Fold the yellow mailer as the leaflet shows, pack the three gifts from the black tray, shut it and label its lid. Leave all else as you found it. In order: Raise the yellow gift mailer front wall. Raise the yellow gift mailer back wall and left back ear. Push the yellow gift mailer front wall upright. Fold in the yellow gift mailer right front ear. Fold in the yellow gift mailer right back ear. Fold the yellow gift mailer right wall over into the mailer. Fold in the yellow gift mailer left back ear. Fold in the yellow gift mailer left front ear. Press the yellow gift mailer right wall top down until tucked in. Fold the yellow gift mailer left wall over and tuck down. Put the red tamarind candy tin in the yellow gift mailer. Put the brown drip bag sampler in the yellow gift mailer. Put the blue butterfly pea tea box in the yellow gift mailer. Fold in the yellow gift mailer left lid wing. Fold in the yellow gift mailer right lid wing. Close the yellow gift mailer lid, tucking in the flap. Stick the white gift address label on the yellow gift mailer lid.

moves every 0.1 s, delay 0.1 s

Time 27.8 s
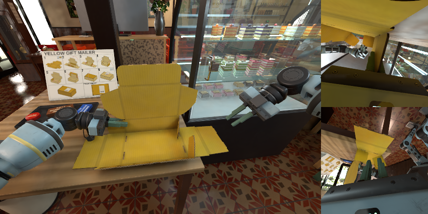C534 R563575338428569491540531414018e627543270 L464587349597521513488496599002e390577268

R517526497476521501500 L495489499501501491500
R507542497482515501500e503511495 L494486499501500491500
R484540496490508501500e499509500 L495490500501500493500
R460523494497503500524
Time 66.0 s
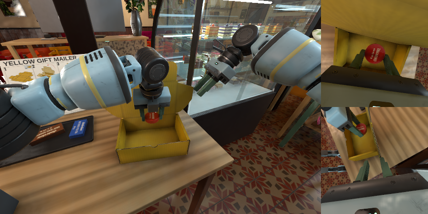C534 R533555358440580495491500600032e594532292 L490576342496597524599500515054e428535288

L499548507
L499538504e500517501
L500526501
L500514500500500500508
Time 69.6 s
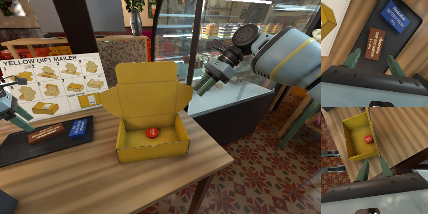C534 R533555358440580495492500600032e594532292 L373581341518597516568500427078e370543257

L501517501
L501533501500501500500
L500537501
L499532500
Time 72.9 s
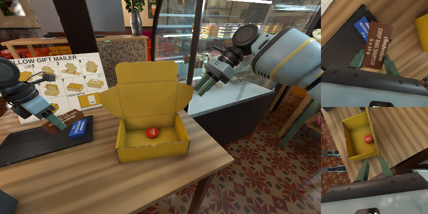C534 R533555358441580495491500600032e594532292 L410576334511597521587501451055e370541256

L566493488499484500500e523491525
L567493491500484500500
L566497494500485499500
L566499500500486499500
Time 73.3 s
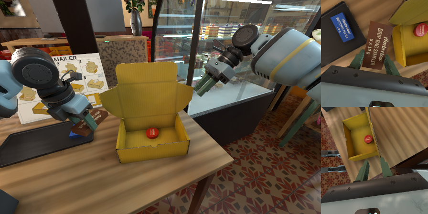C534 R533555358440580495492500600032e594533292 L439573329506597523596501473055e380538267

L567501504500487500500e550492533
L567502506500488500500e554492530
L568502507500489500500e558494526
L566503508500489500500e561494521
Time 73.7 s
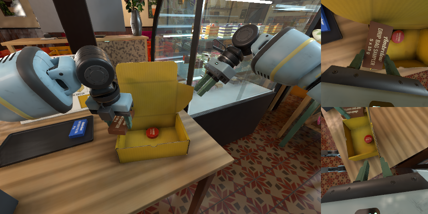C534 R533555358441580495491500600032e594532292 L468573330501597524600500492055e401534280

L567502507501488499500e566495517
L567503507501488499500e567497511
L563504507501490500500e566497505
L539502504500494500500
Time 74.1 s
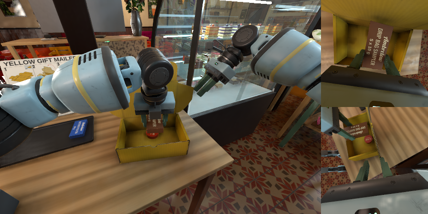C534 R533555358440580495491500600032e594533292 L497574333497597524600500510055e429533288

L514499501
L499499501
L498500501501500499500
hold
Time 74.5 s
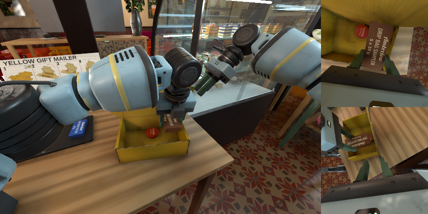C534 R533555358440580495491500600032e595532292 L507574334496597523599501515055e441532288

hold
L498522505
L498544509500501500500
L498551508
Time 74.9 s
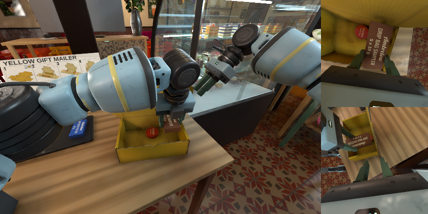C534 R533555358440580495491500600032e594532293 L507578335497597524599500515055e440534289

L499543505
L499532502e500514501
L500520501500500500508
L500509500
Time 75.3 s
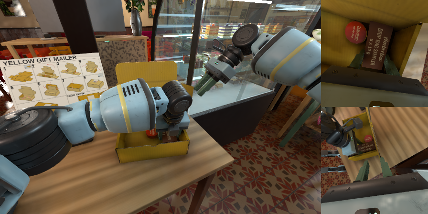C534 R533555358440580495492500600032e594532292 L506597337496597524599500514055e439544289

hold
L500500500
L500498500
L500486500
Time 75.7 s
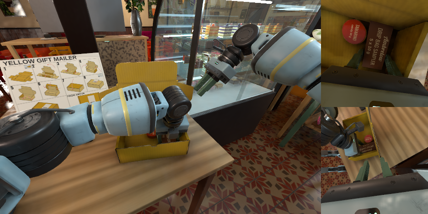C534 R533555358440580495492500600032e594532292 L506599337497597524599500514063e439545289

L500470500
L499454500
L496445499500500500503
L479450497499499500500e483473497
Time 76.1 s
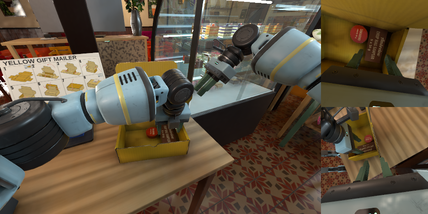C534 R533555358440580495492500600032e594532292 L506584337497597524599500514063e440540289

L461465494499498500500e463480496
L447482493499498500500e451490495
L441495492498498500504
L439500491498498500500
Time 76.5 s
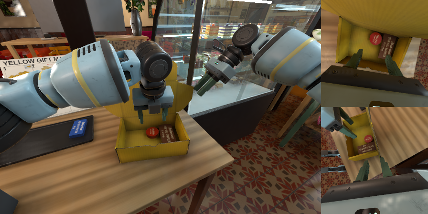C534 R533555358440580495492500600032e594533292 L489571335496597523599500517070e426531287

L438502490498497500503
L438501490498497500500e448504481
L438501492498498500500e450502477
L439503497498498499500e455505476
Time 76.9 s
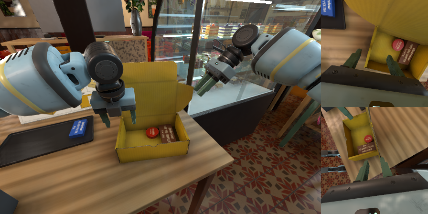C534 R533555358440580495491500600032e594532292 L462572331496598520598500520073e402534281

L440505502497497499500e462508477
L442509512497497500500e473508482
L444510522498497500500e482506487
L447514527498497500500e489508492
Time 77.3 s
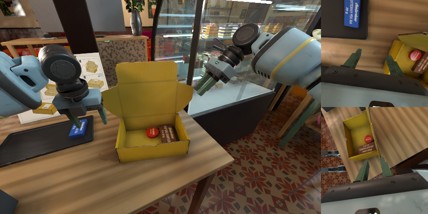C534 R533555358440580495492500600032e594532292 L436574334496599517597499524073e386536272

L449514530498497500500e495506496
L452513529498497500500
L457511526
L472508518500499500500
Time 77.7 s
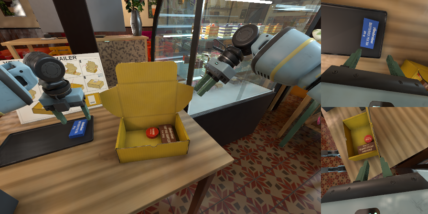C534 R533555358440580495492500600032e594532292 L414580346496599513596500528073e383539270

L487504509500499500500
L496501504
hold
hold
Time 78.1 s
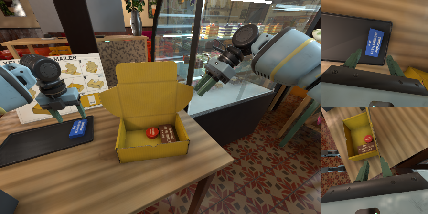C534 R533555358440580495492500600032e594532292 L408582350496599513596500529073e384540271

hold
hold
hold
L500499499
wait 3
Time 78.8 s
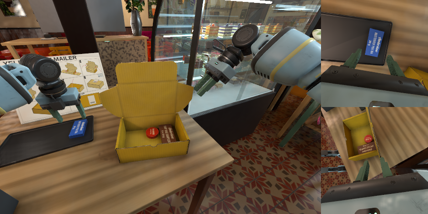C534 R533555358440580495492500600032e594532292 L409581349496599513596500529073e384540271

L498517499
L496533498
L496538499500501500500
L499532500500501500500e498511499
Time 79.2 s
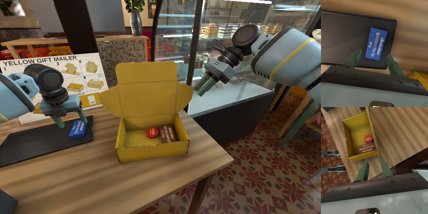C534 R533555358440580495491500600032e594532292 L407590349496599513596500529073e383543270

L500522500
L500512500500500500497
L500506500500500500496
L500502500500500500497
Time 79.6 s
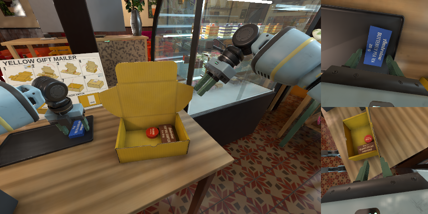C534 R533555358440580495491500600032e594532292 L407599349496599513596500528069e382547269

hold
L500499500500500500497
hold
L500500500500500500497
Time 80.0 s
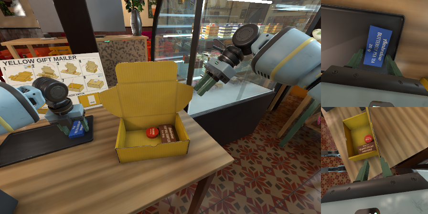C534 R533555358440580495492500600032e594532292 L407599349496599513596500528064e382547269

hold
L500500500500500500497
hold
L500500500500500500497
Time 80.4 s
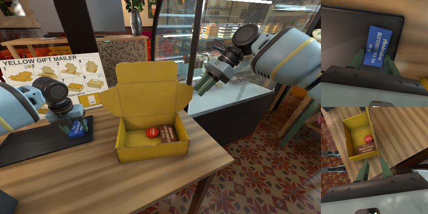C534 R533555358440580495492500600032e594532292 L407599349496599513596500528058e382547269

hold
L500500500500500500497
hold
L500500500500500500497
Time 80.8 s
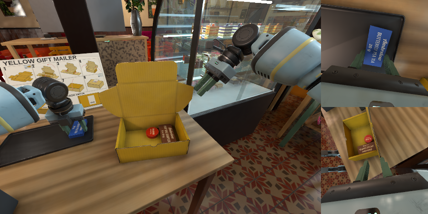C534 R533555358440580495491500600032e594532292 L407599349496599513596500528051e382547269

hold
L500498500
L500489500
L501477499
L507460494
L516450487500501500500
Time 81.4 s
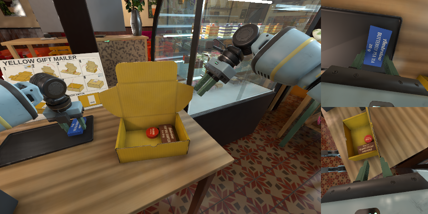C534 R533555358440580495491500600032e594532292 L408594349496599513596500528051e383545269

L532458476500502500500e497481496
L546475465500503500500e495487494
L553485459500504500500
L554488459499504500500
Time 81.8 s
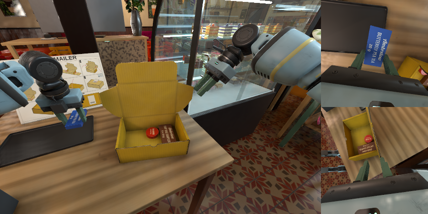C534 R533555358440580495491500600032e594532292 L420577339496599514597500526051e381538268

L558490464499504500500
L562492473500504500500e522493517
L564497490500504500500e534492524
L567502507499504500500e548494530
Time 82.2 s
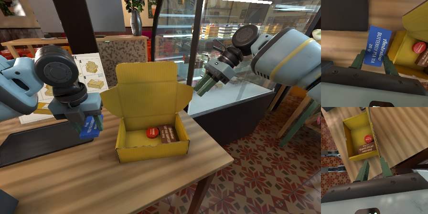C534 R533555358440580495491500600032e594532292 L445573324497599514598500520051e386536272

L567505518499503500500e556498530
L562506520500503499500e556498525
L538504513e534500513
hold
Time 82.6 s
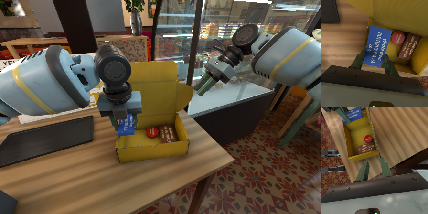C534 R533555358440580495492500600032e594532292 L473574329497599513599501515051e408534283

L499501501
hold
hold
hold
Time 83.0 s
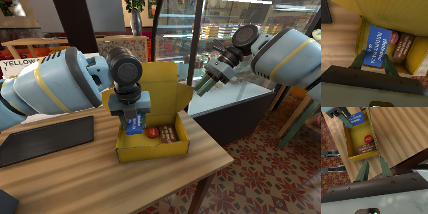C534 R533555358440580495492500600032e595532292 L476575330498599514599500515051e411534285

L499522504
L499543508
L498552508
L499544506
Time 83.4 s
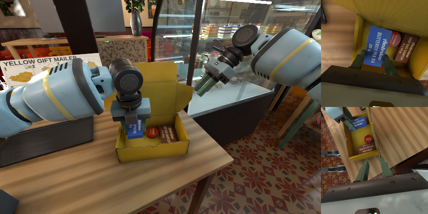C534 R533555358440580495492500600032e594532292 L476584332498599514599500515051e411540285

L500532502e499514500
L500520500500500500508
L500509500
L500503500
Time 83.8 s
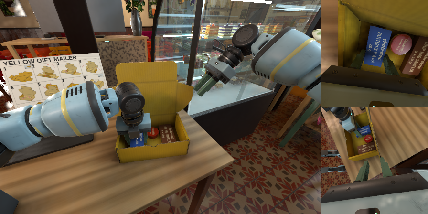C534 R533555358440580495492500600032e594532292 L476598333498599514599500515059e411546285

hold
L500498500
L500485500
L500469500
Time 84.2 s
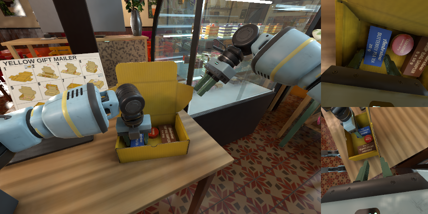C534 R533555358440580495492500600032e594532292 L475598333498599513599500515059e411547285

L499452500500501500500
L496441500501504500497e500468498
L484440499502513499500e486469492
L470447498503523498497e471479486
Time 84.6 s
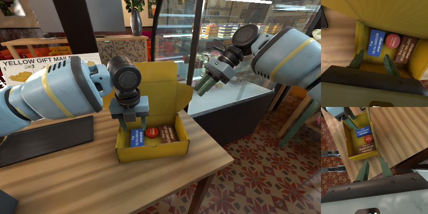C534 R533555358440580495491500600032e594532292 L474577333499599515600499509056e411538285

L460459497504531497500e460490481
L458468497504534496497e460494479
L462475500504535496500
L467476505505536496497
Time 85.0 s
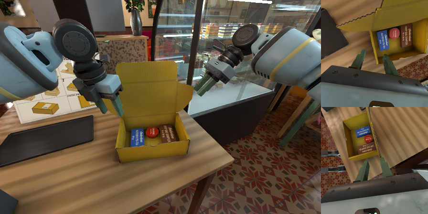C534 R533555358440580495492500600032e594533292 L458560332512598518593495465050e396531277

L475482511504536497500
L482483517505536497497
L490486521505536496500
L495487524505536496497
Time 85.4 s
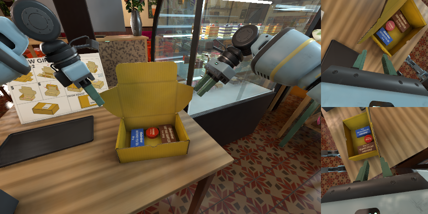C534 R533555358440580495492500600032e594532292 L448551338527595515562495422044e390532274

L497489525505534497500
L498490523504530497497
L499494515503520498500
L500497508502510499497
